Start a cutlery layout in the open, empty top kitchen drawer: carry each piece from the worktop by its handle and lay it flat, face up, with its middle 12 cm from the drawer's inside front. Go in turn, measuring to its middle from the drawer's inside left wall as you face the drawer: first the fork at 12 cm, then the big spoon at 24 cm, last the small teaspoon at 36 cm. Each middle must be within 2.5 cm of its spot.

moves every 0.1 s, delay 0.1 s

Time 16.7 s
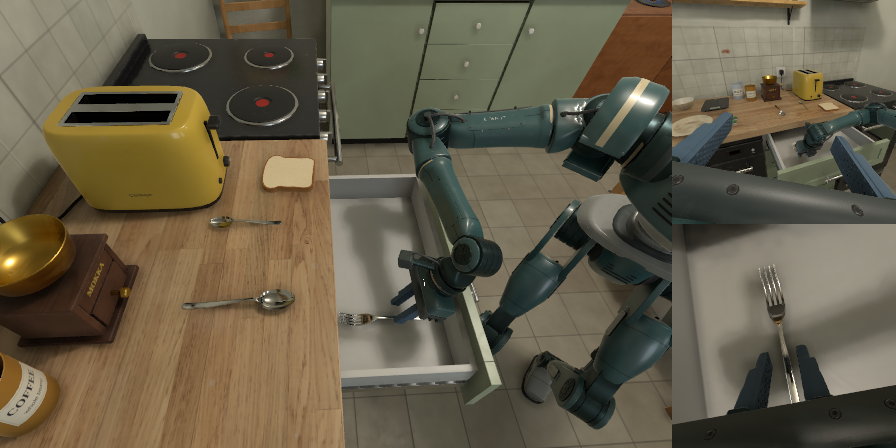C551 R532659324453588496494501600029e548608401 L625560277404509526528526593110e690626242

R500448500499500502500
R498448500499500502500
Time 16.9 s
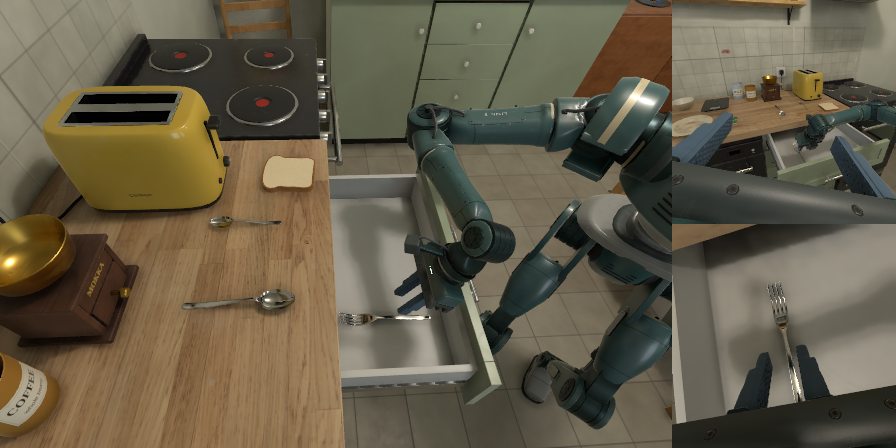C551 R532648324452588495494502600029e547605401 L625560277404509526528526593110e690626242

R494448499499500503500
R486451497499500504504e497482494
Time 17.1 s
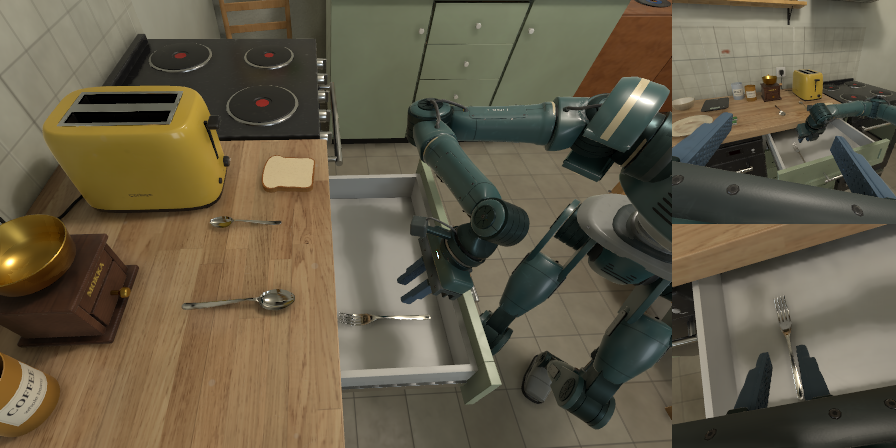C551 R531636324450586494494503600029e547602400 L625560277404509526528526593110e690626242

R475456496498500504500
R463465495498500505500
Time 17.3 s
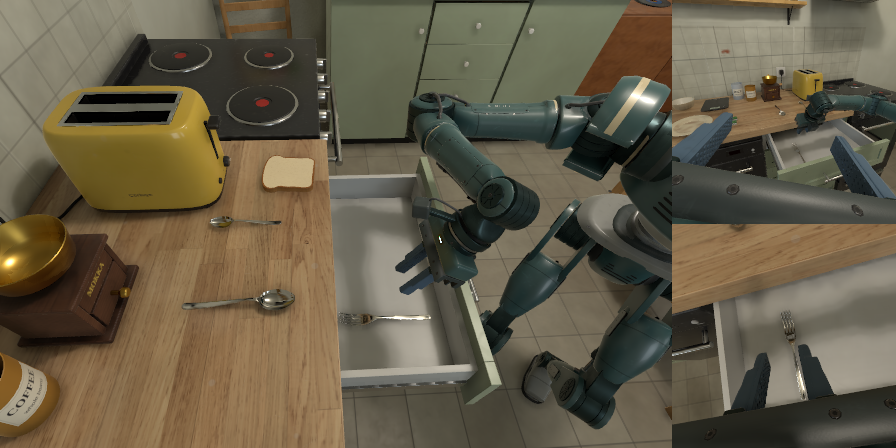C551 R524624323447584493494505600033e546598399 L625560277404509526528526593110e690626243

R454477494497500506500
R449487492497500507503
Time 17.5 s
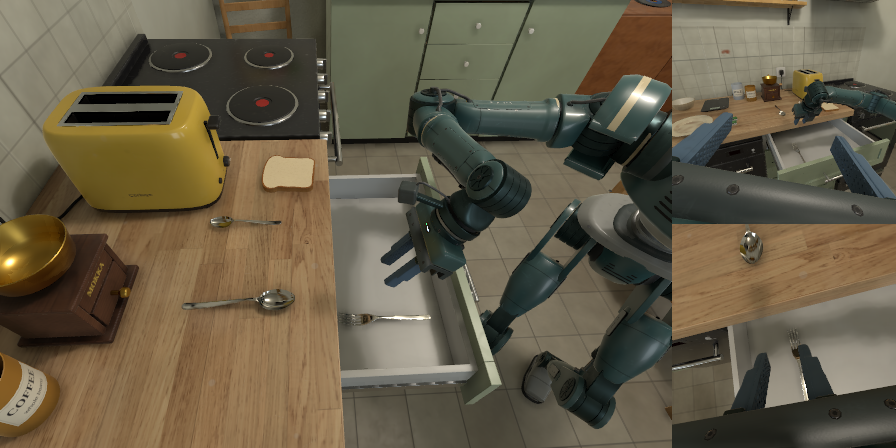C551 R514620321443582491493506600036e546597398 L625560277404509526528526593110e690626243

R447494492497500507500
R447499491497500506500
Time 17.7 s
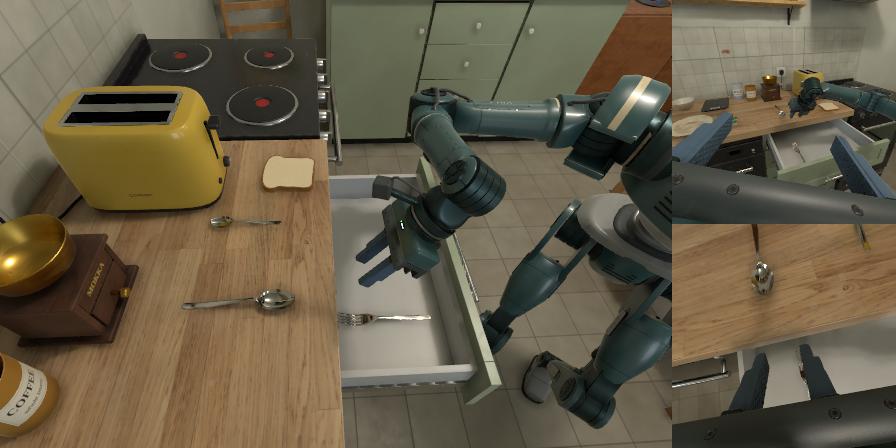C551 R505619320440580490493507600036e546597397 L625560277404509526528526593110e690626243

R447502491497500506500
R447503492497500506500
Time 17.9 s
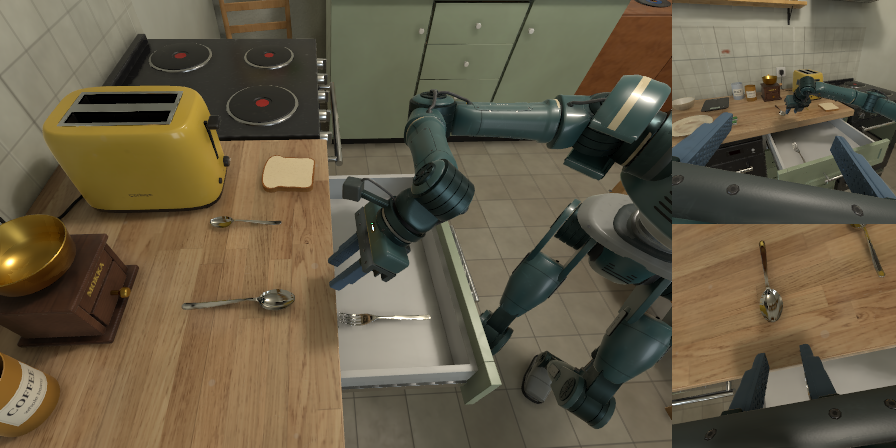C551 R494620318437577489493509599036e545597395 L625560277404509526528526593110e690626243

R447503492497500506500
R447505492498500505503
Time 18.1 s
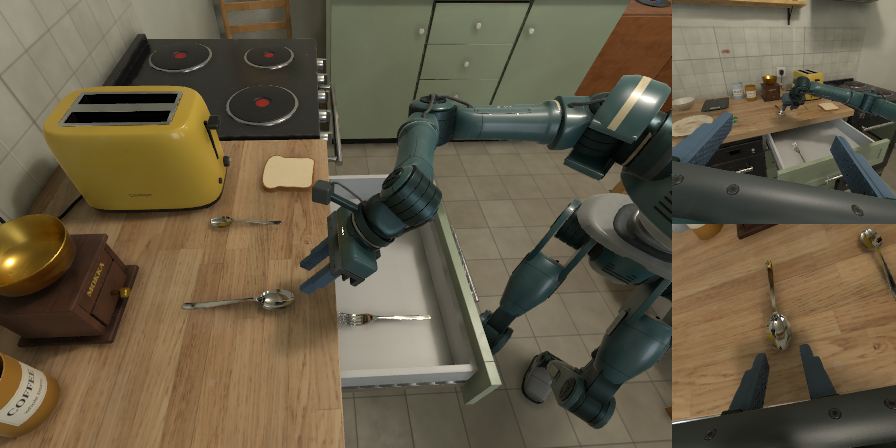C551 R482620316434574487493511599036e545597391 L625560277404509526528526593110e690626243

R449508492498500504500
R457509493
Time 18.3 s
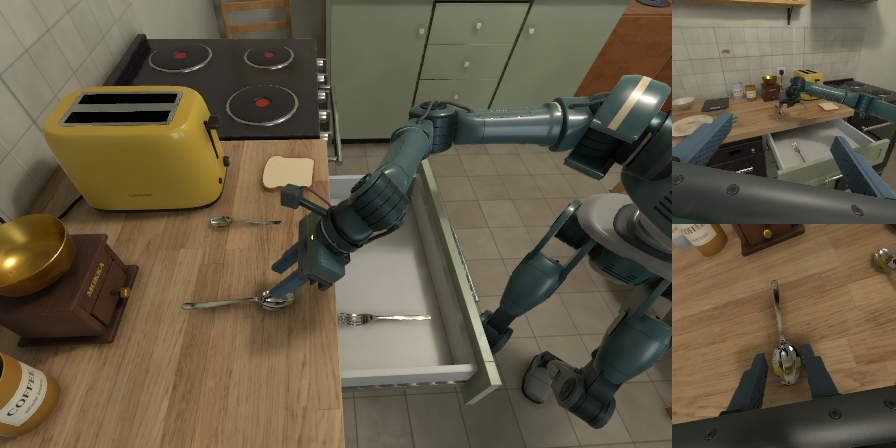C551 R471622315433573486493512599039e545598386 L625560277404509526528526593110e690626243

R467508495499500502500
R480505496
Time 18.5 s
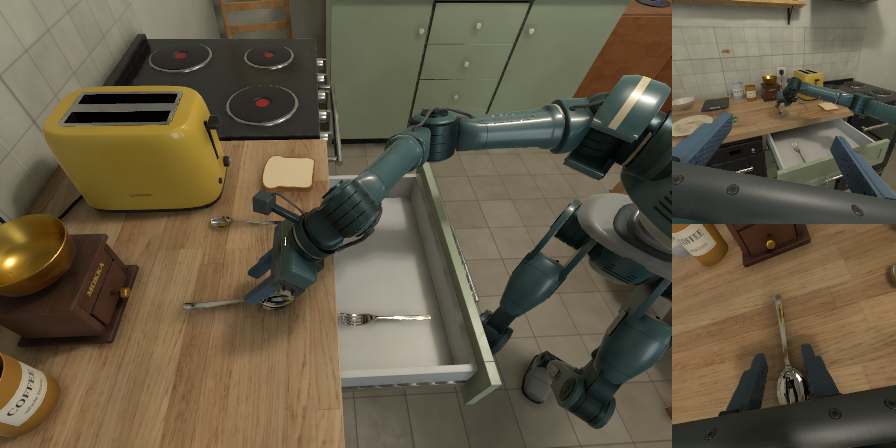C551 R464623314432572486493512599039e545598381 L625560277404509526528526593110e690626243

R491503498
hold
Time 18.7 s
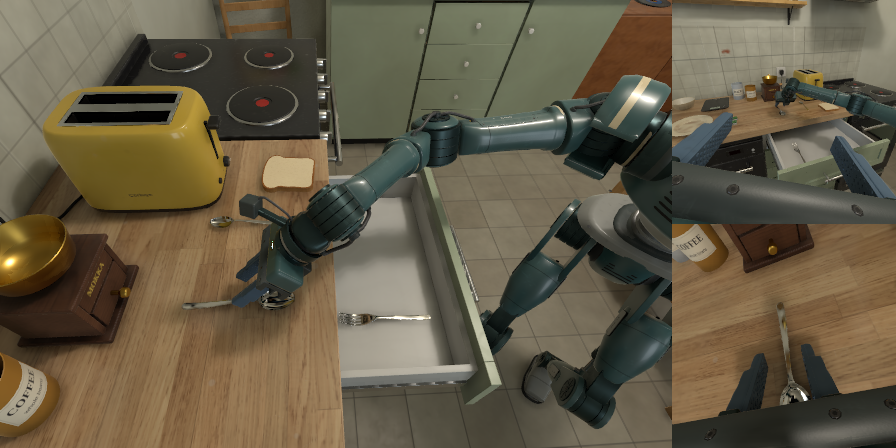C551 R461624313432572486493513599039e545598379 L625560277404509526528526593110e690626243

hold
hold
R491505500500500500496
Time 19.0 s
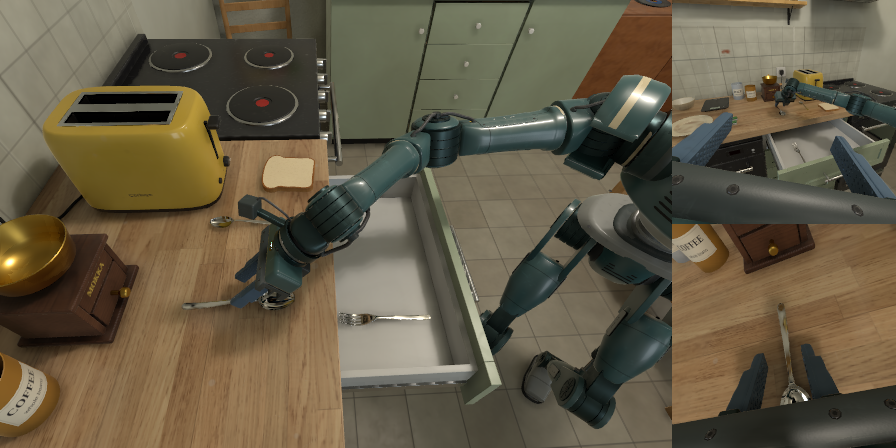C551 R461624313431571486492512599039e545598379 L625560277404509526528526593110e690626243

R481509499500501500492
R475512498500502500500
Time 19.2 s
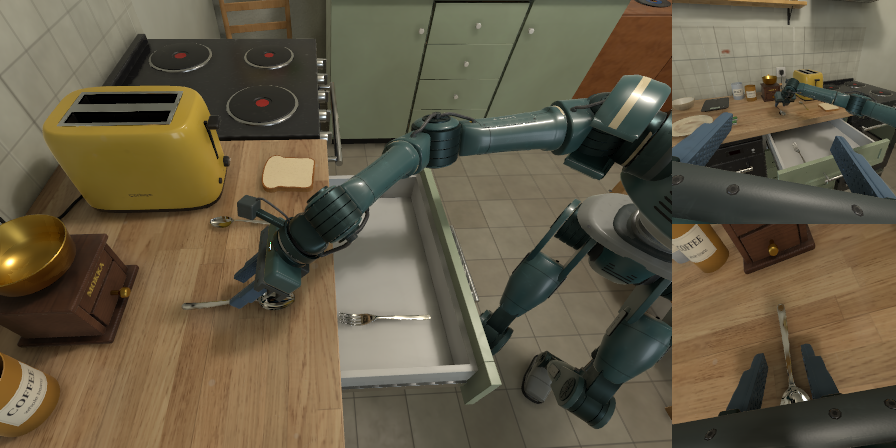C551 R459625313431571486493512599032e546598375 L625560277404509526528526593110e690626243

R475513498500502500496
R481515499
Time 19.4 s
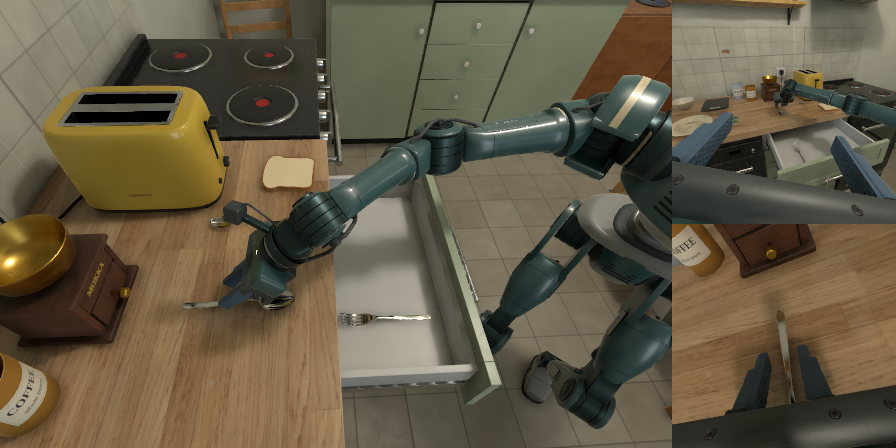C551 R452629313431572487495512599027e547597368 L625560277404509526528526593110e690626243

R489515499
R495510499
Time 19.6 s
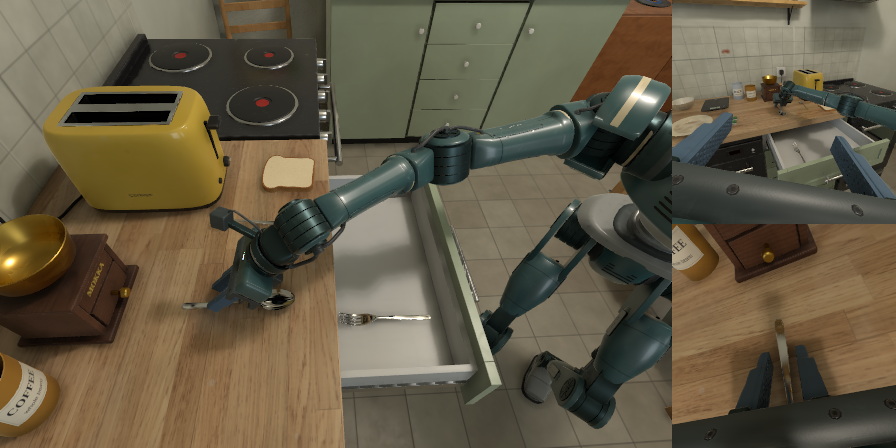C551 R450631313431572487495512599027e548597364 L625560277404509526528526593110e690626243

hold
R498503500501500500497
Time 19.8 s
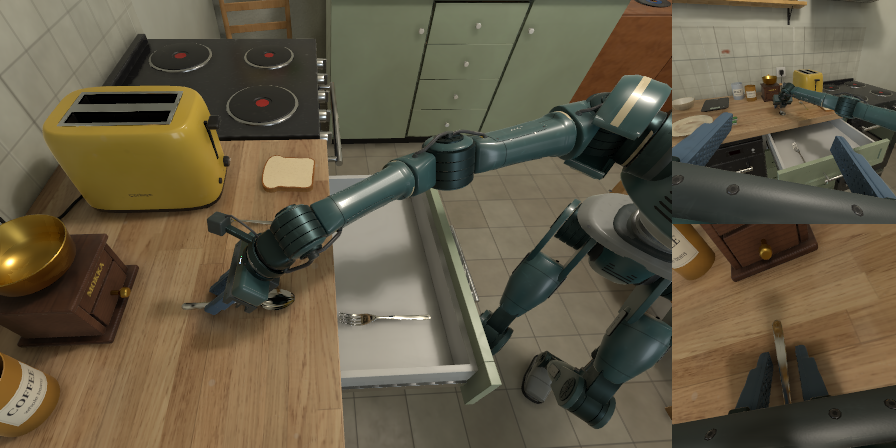C551 R449632313431571487495512599027e548597363 L626560277404509526528526593110e690626243

hold
R499503499500500500476
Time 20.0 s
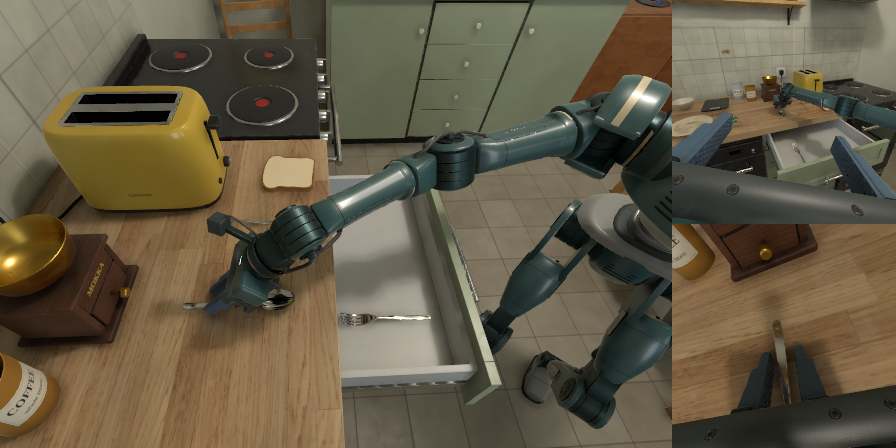C551 R449632313431572488495511599024e548596362 L626560277404509526528526593110e690626243

hold
hold
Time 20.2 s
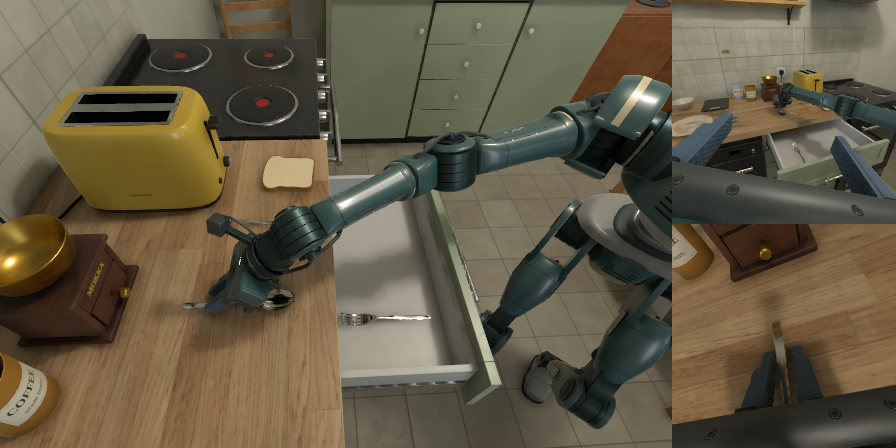C551 R449632313431571488495511599010e548596362 L625560277404509526528526593110e690626243

hold
R500500500
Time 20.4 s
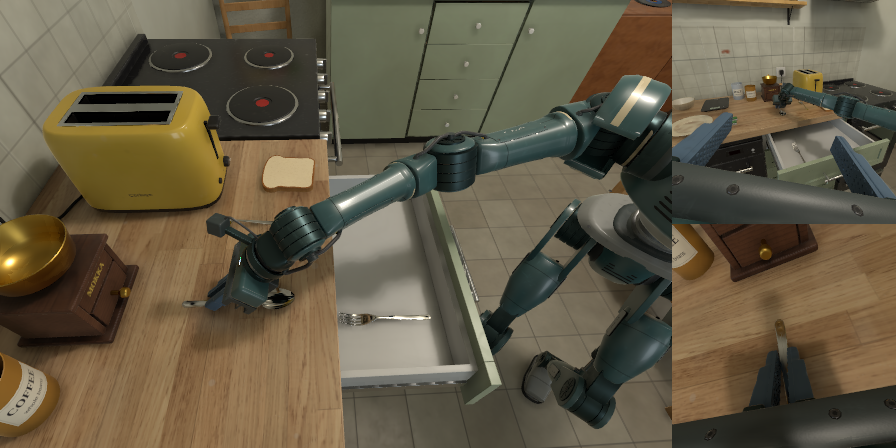C551 R449632312431571488495512599009e548596362 L625560277404509526528526593110e690626243

R502491502
R505480504
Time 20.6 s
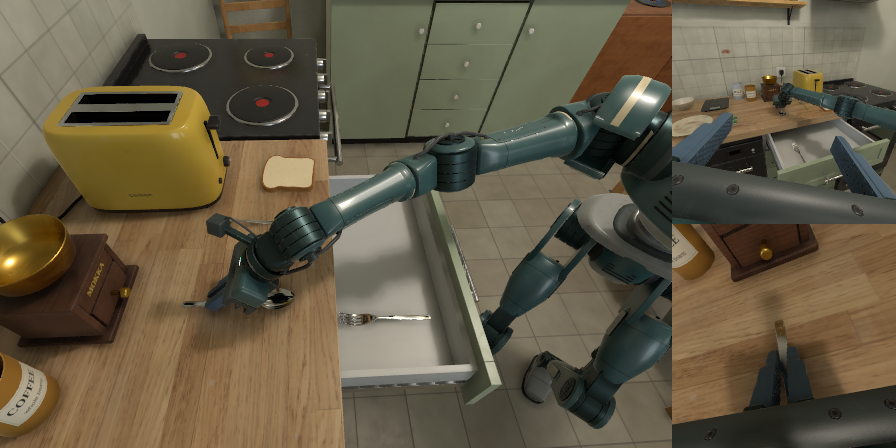C551 R449632313431572488495512599009e548596363 L625560277404509526528526593110e690626243

R510475506
R513478508
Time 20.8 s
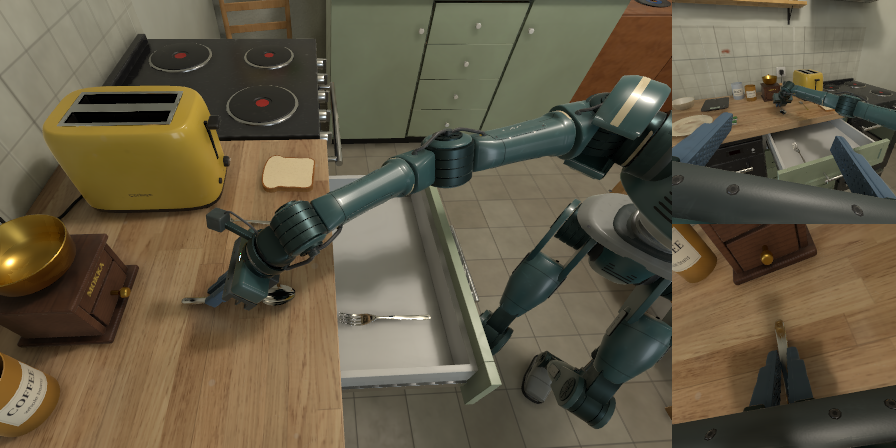C551 R450627314431571488495512599009e547595368 L625560277404509526528526593110e690626243

R509488506
hold
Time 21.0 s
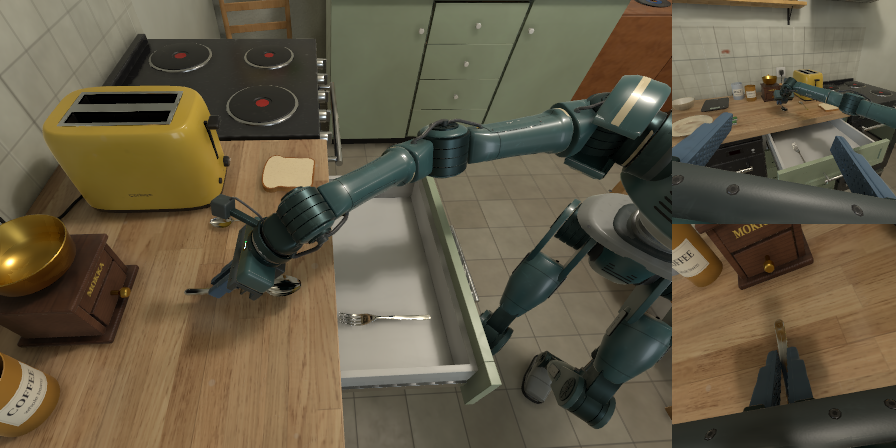C551 R453623315431571488495512599009e546595372 L625560277404509526528526593110e690626243

hold
hold
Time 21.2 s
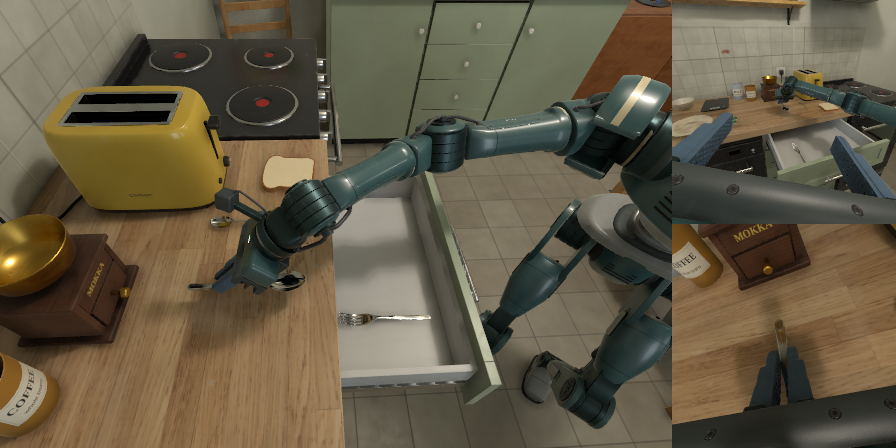C551 R453623315431572488495512599009e546595372 L625560277404509526528526593110e690626243

R512499507
R525499515
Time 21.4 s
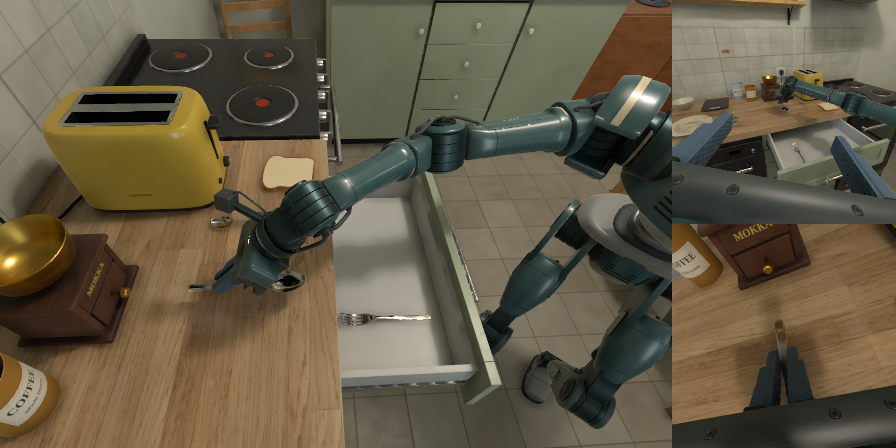C551 R455623316431571488495512599009e545596375 L625560277404509526528526593110e690626243

R536500522
R543500525
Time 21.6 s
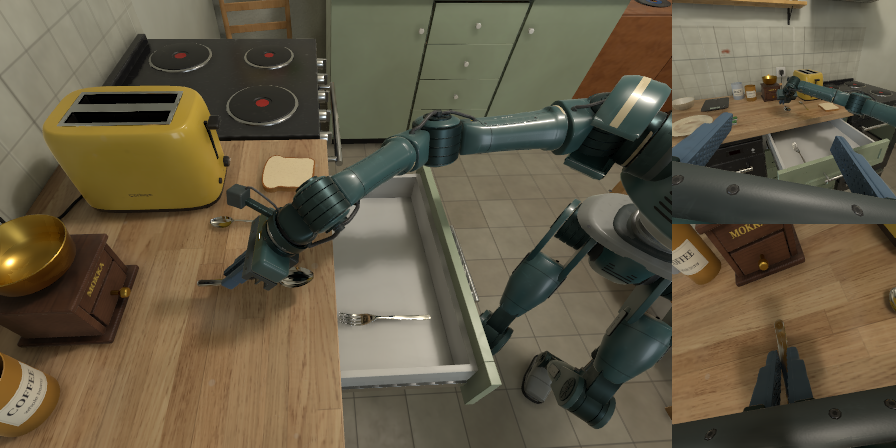C551 R460622319431571488495512599009e545598386 L625560277404509526528526593110e690626243

R547500527
R547500528
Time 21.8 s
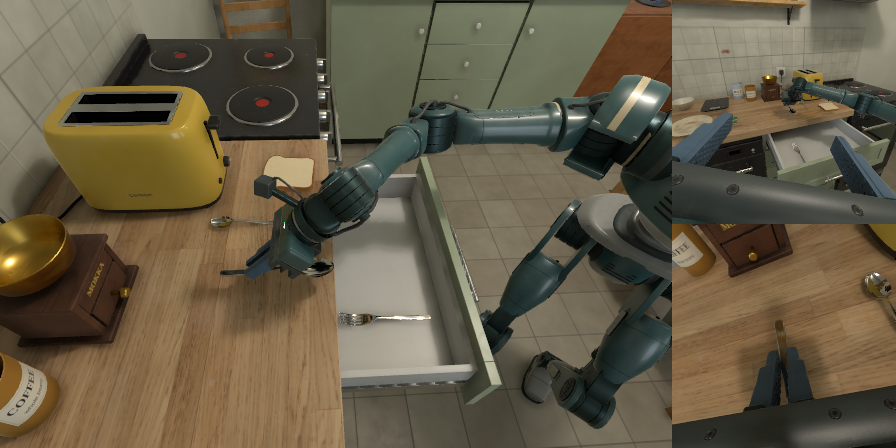C551 R470622325431571488495512599009e546598398 L625560277404509526528526593110e690626243

R547500528500499500500
R547500528
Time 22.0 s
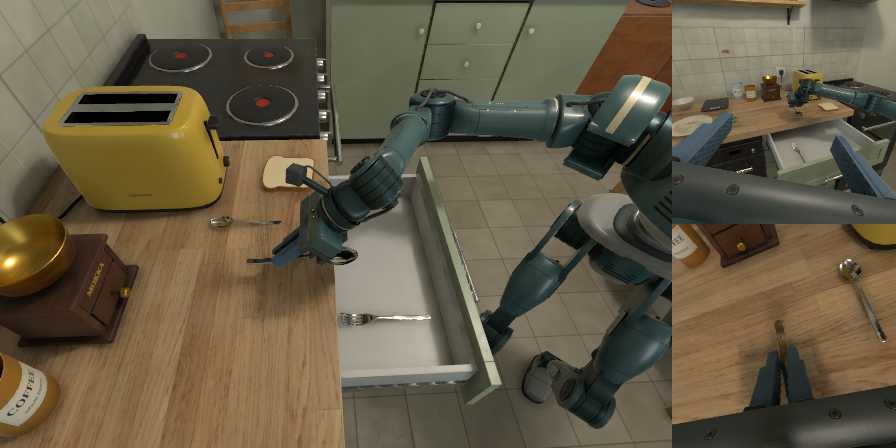C551 R482622332430571487494512599009e548598408 L625560277404509526528526593110e690626243

R548500528
R547500528
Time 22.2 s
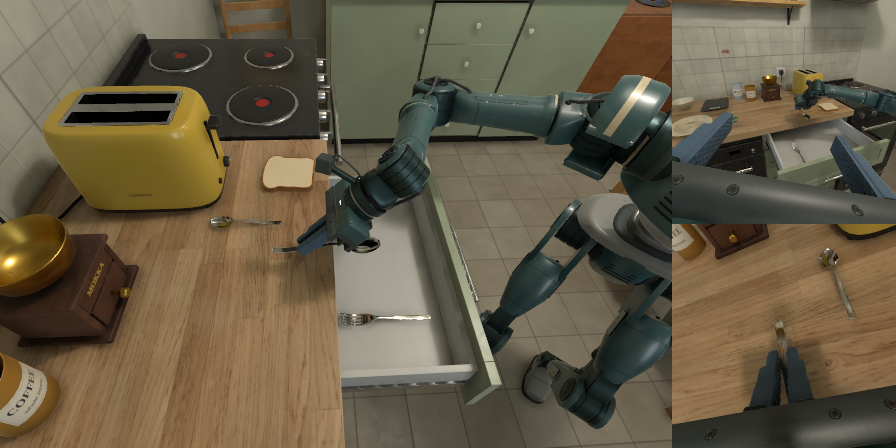C551 R493622338430571487494512599009e552596417 L625560277404509526528526593110e690626243

R547503528
R546507527
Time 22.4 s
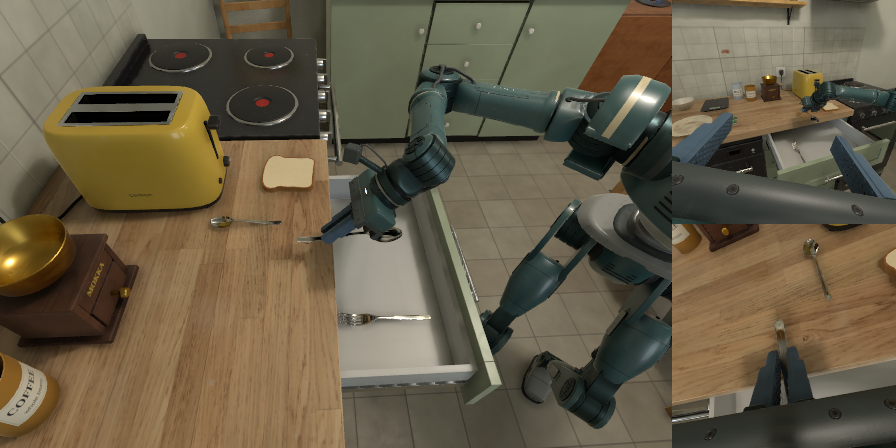C551 R500622343430571487494512599009e556594425 L625560277404509526528526593110e690626243

R540519524
R532533520e517494523
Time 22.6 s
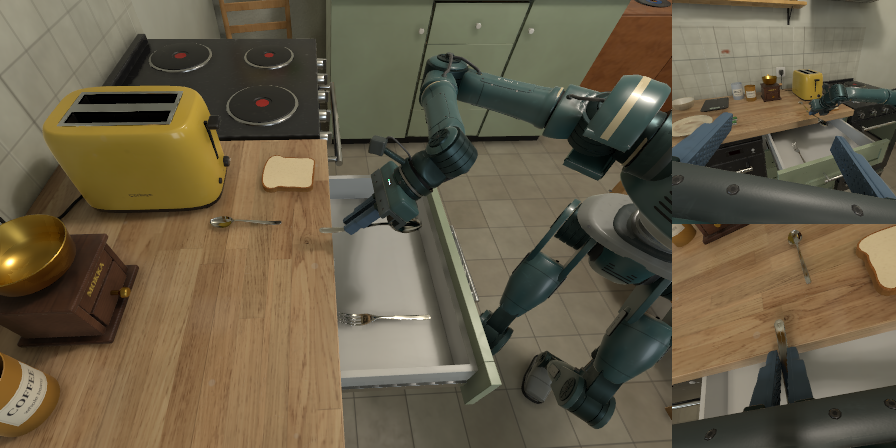C551 R510624348430571487494512599009e560591431 L625560277404509526528526593110e690626243

R518545512
R506551505
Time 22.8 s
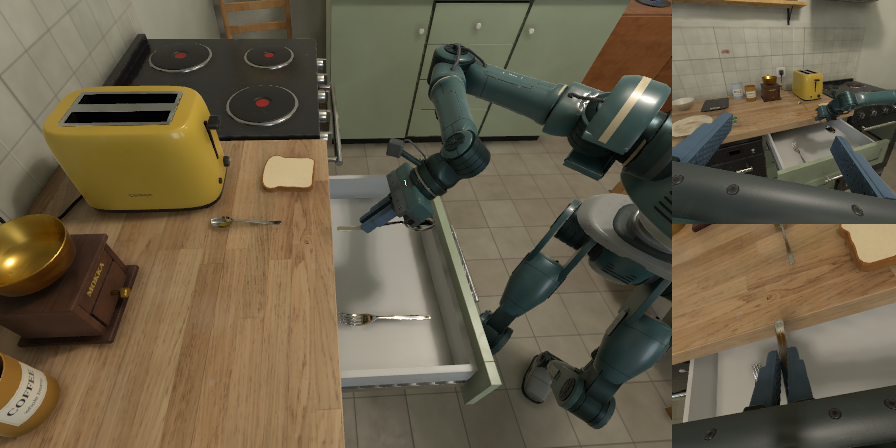C551 R516632352431571487494512599009e562591434 L625560277404509526528526593110e690626242

R499553502
R496554500
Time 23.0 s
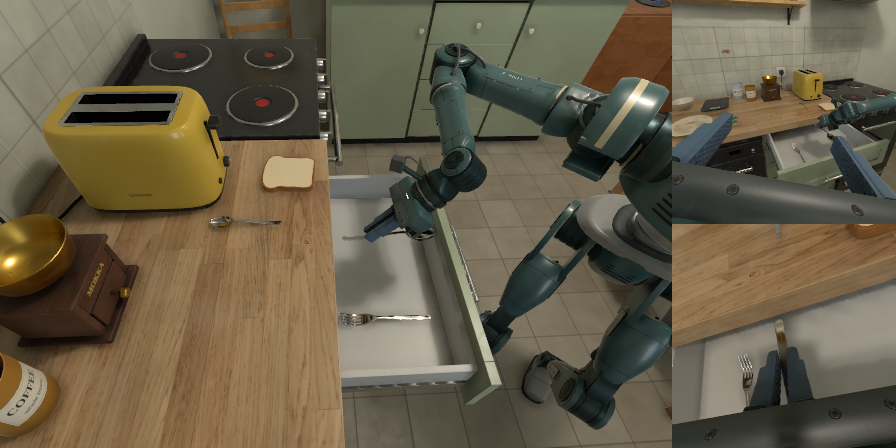C551 R516646353431571487494512599009e562592433 L625560277404509526528526593110e690626242

R496552499
R496548499
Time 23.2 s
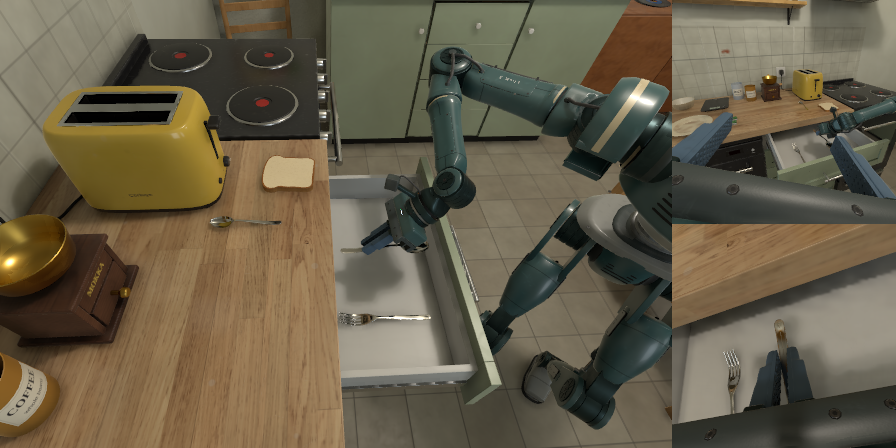C551 R515655353431571487494512599009e560595431 L625560277404509526528526593110e690626242

R498538500
R499527500e494506492
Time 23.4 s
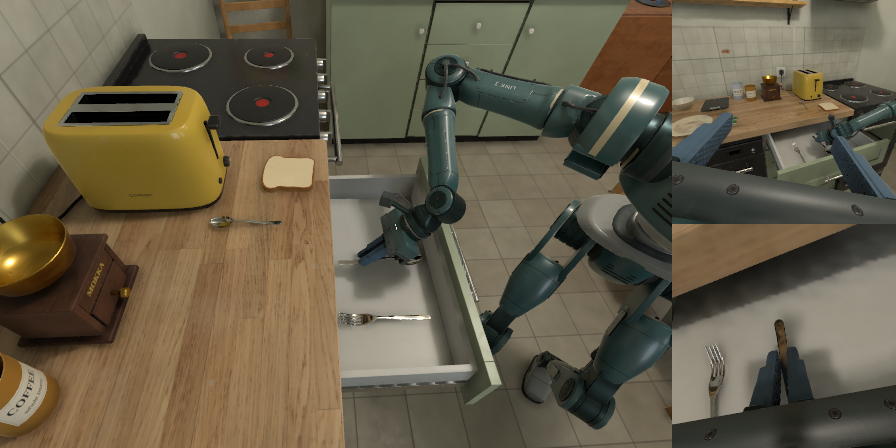C551 R514665353431571487494512599009e559598429 L625560277404509526528526593110e690626242

R500514500
hold
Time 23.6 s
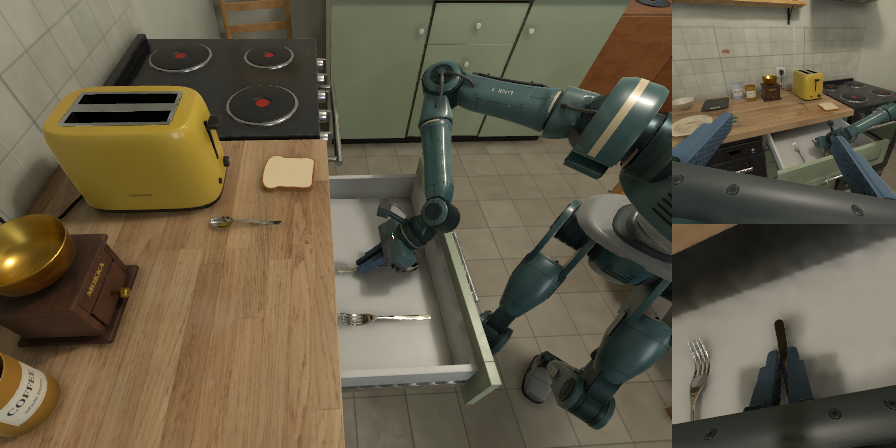C551 R514670353431571487494512599009e558598428 L625560277404509526528526593110e690626242

hold
hold
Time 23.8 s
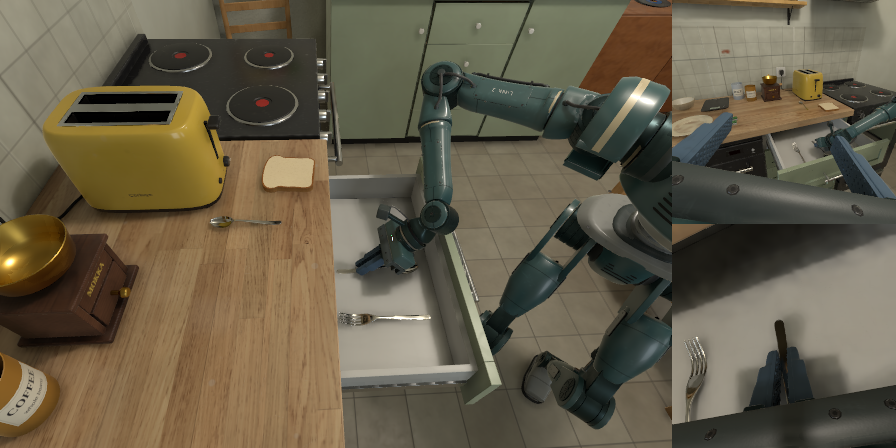C551 R514670353430571487494512599009e558598428 L625560277404509526528526593110e690626242

R500503500
R500504500500500499517
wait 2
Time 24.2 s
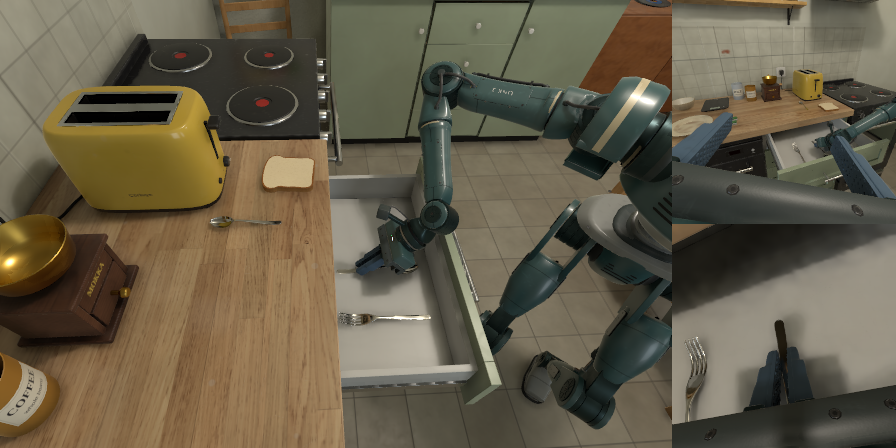C551 R514670352430571486494513599015e558599427 L626560277404509526528526593110e690626242

hold
R500504506
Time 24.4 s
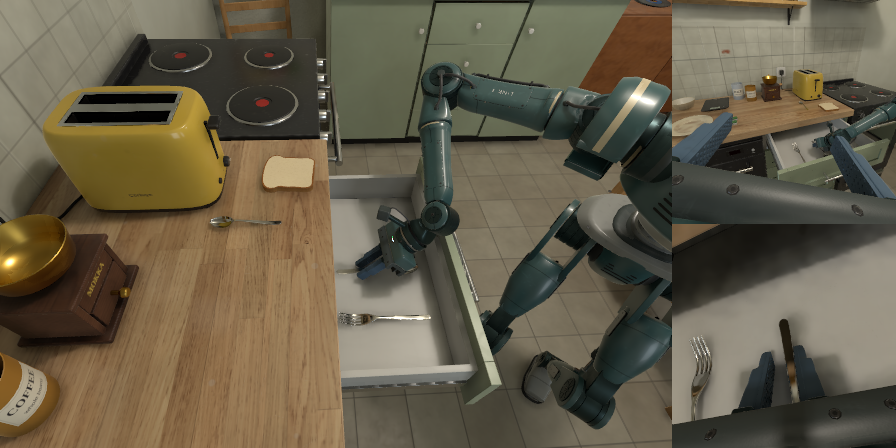C551 R514670351430570486493513599025e557599427 L626560277404509526528526593110e690626242

R500493506
R501479506502501498504
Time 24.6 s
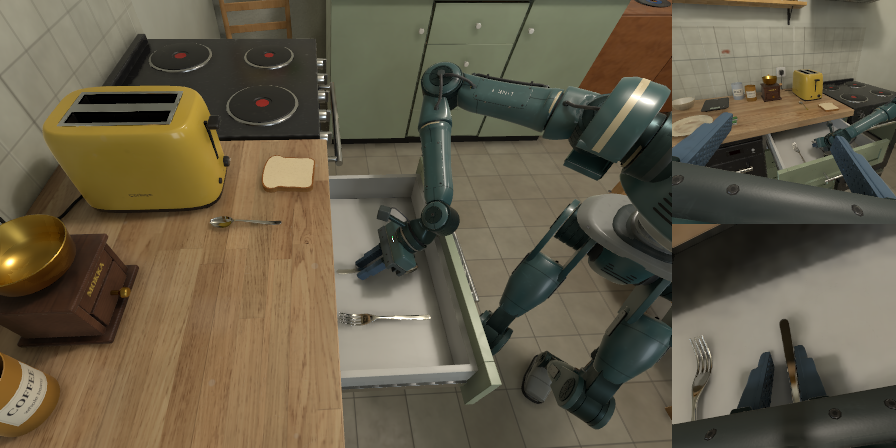C551 R514670352431571486493513599026e558598428 L625560277404509526528526593110e690626242

R501460501501500498500
R502450501501500497500
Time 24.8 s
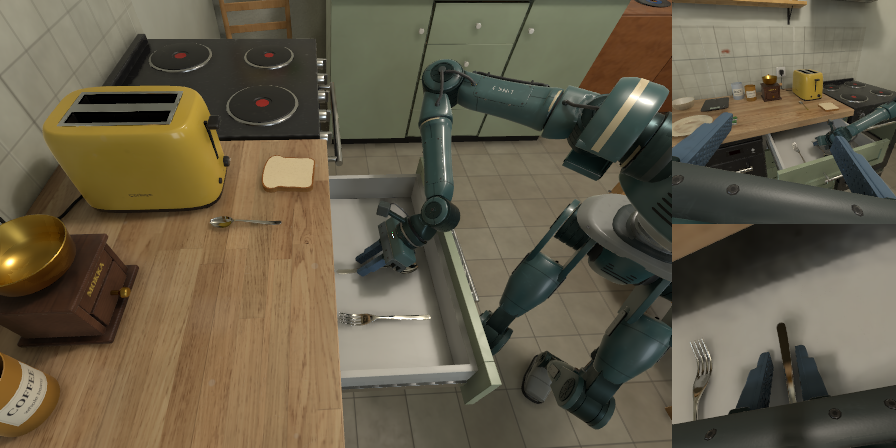C551 R515664353432572488494512599029e559596430 L625560277404509526528526593110e690626242

R502445501501500497500
R501444501501500497500
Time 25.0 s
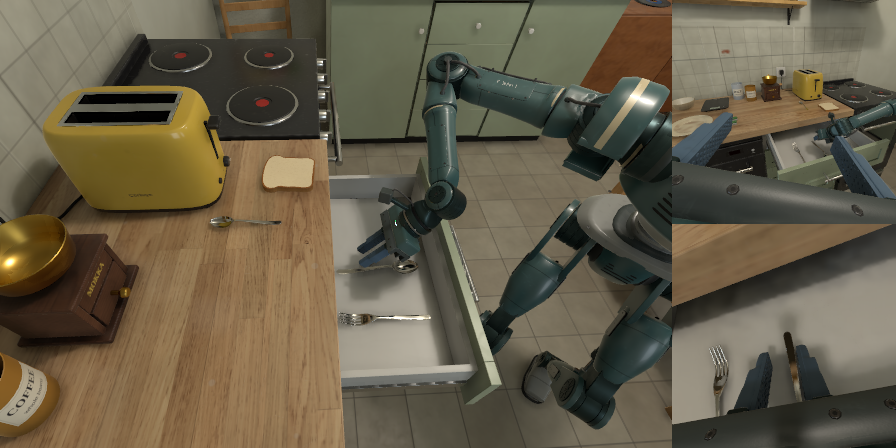C551 R515652353433573488494511599029e561593433 L625560277404509526528526593110e690626242

R497445501502500497500
R492447501502500496505
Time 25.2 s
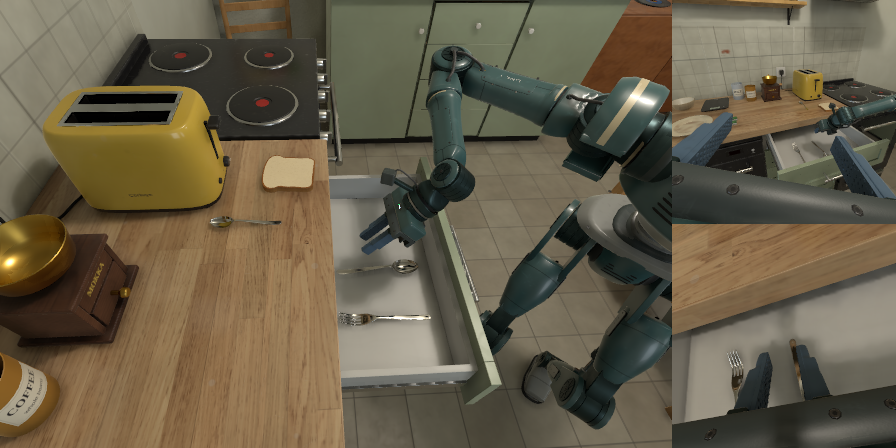C551 R515637353435575489495510599029e562591434 L625560277404509526528526593110e690626242

R481453502503500493500
R469461503504499491505
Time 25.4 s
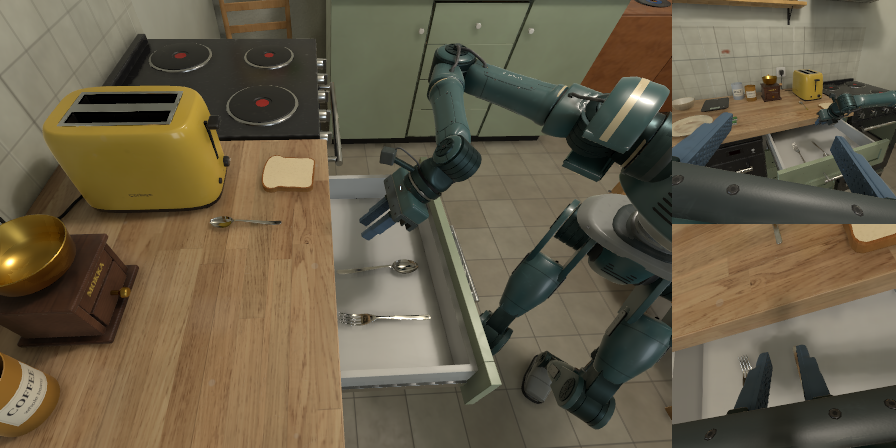C551 R511626354439579490495508600034e561591432 L625560277404509526528526593110e690626242

R457477503504499490500
R450491503504500490500
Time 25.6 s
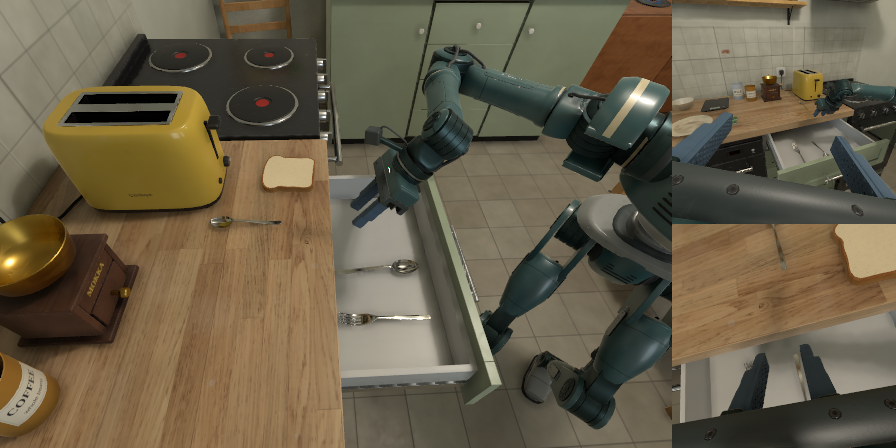C551 R505621354444582492495507600036e557592427 L625560277404509526528526593110e690626242

R447500503504500490500
R446505504504500491500e482503465
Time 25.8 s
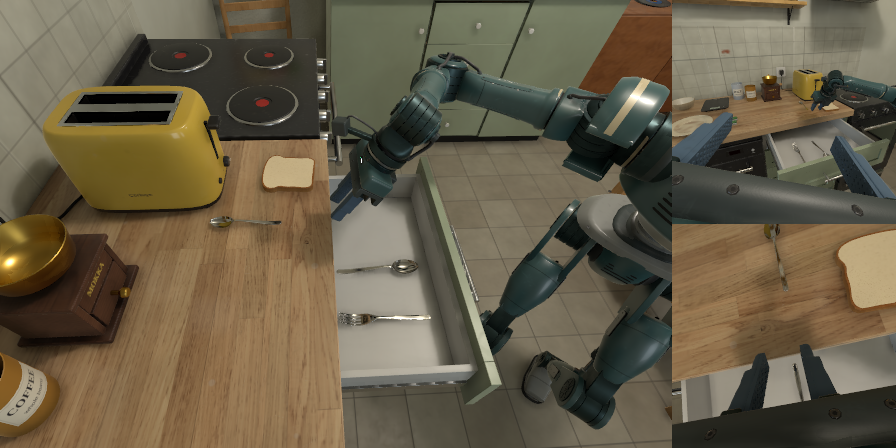C551 R491620355453588495495503600036e553594420 L625560277404509526528526593110e690626242

R446509504503500494500e484500464
R448511503502500497503
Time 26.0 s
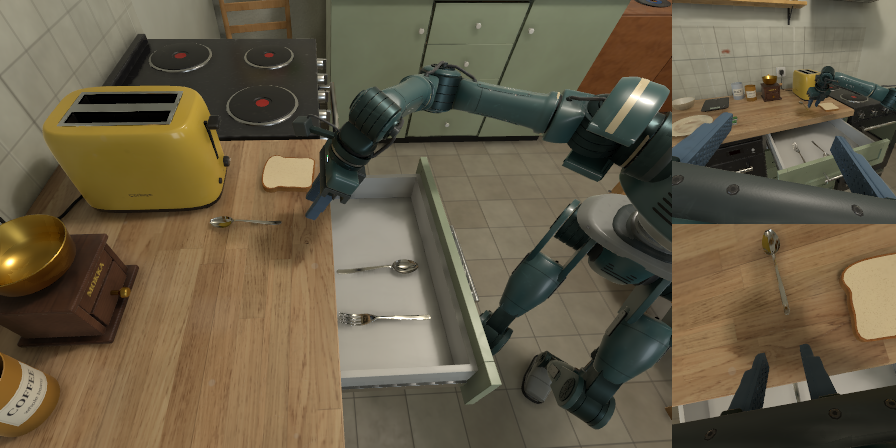C551 R482621356457590496495502600036e549594412 L625560277404509526528526593110e690626242

R458511502501500499500
R469509502501500500500
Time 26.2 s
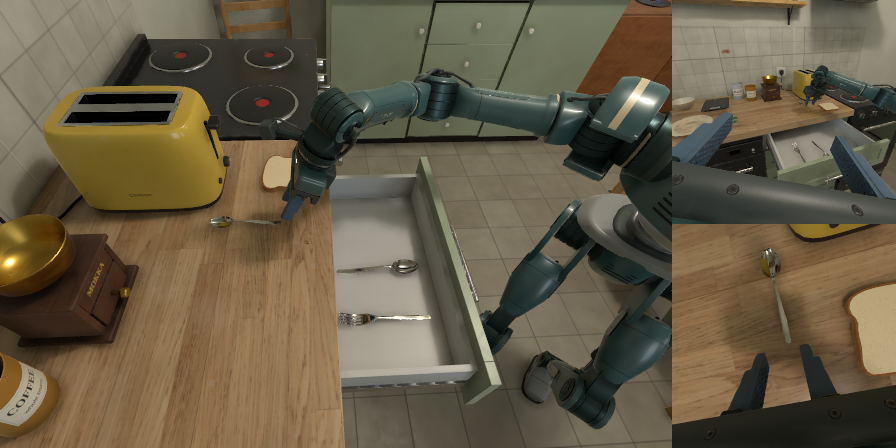C551 R472624356460592497495501600039e547594405 L625560277404509526528526593110e690626242

R483505502
R494502501
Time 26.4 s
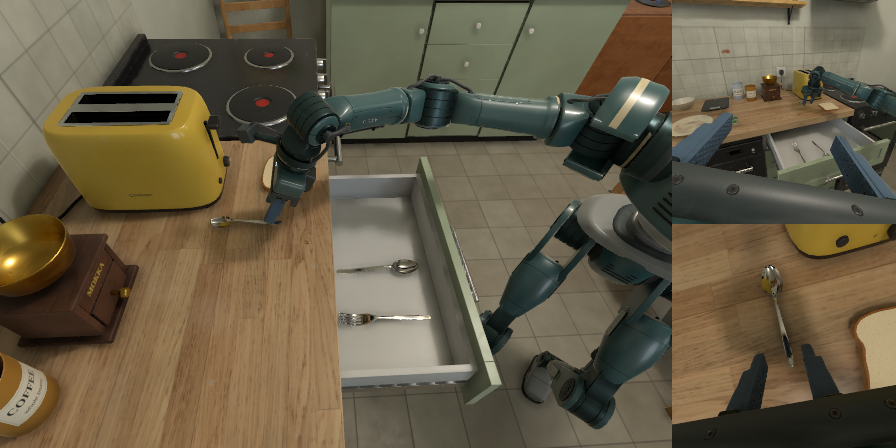C551 R466625356460592497495501600039e546594401 L625560277404509526528526593110e690626242

hold
hold
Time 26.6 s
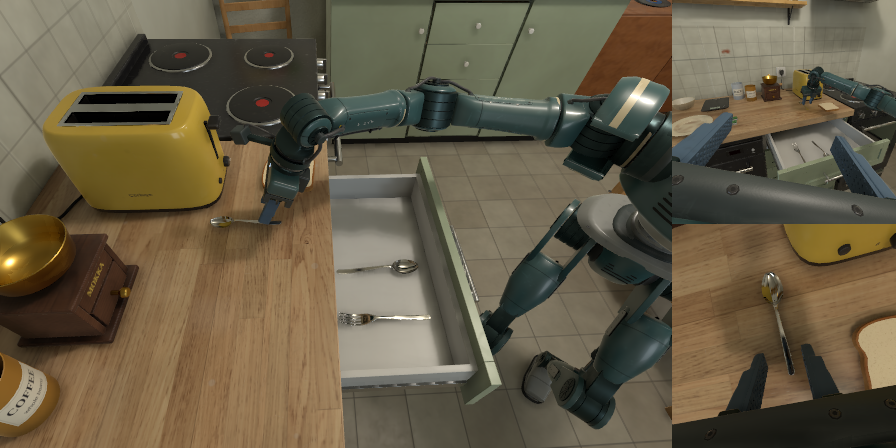C551 R466625356460591497495501600039e546594401 L625560277404509526528526593110e690626242

hold
hold
